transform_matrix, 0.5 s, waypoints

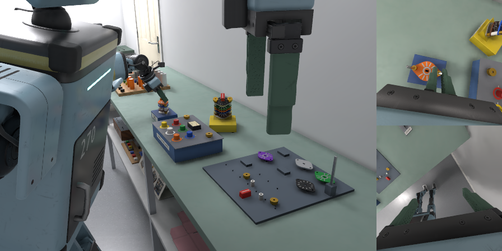R 398 -312 441, 0 0 -100, 0 -100 0, 110. L 173 769 115, 46 20 -86, 41 -91 0, 11. Base. Camera 325 -639 547, -3 93 -37, 100 2 -4
right matrix: 1.000 0.000 -0.001 0.398 0.000 -1.000 0.000 -0.312 -0.001 0.000 -1.000 0.441; gripper: 0.110
left matrix: 0.788 0.408 0.462 0.173 0.353 -0.913 0.204 0.769 0.505 0.003 -0.863 0.115; gripper: 0.011
base: 0.000 0.000 0.000

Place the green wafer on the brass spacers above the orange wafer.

right matrix: 1.000 0.000 0.000 0.398 0.000 -1.000 0.000 -0.312 0.000 0.000 -1.000 0.442
left matrix: 0.790 0.402 0.464 0.171 0.349 -0.916 0.199 0.768 0.505 0.004 -0.863 0.112; gripper: 0.026
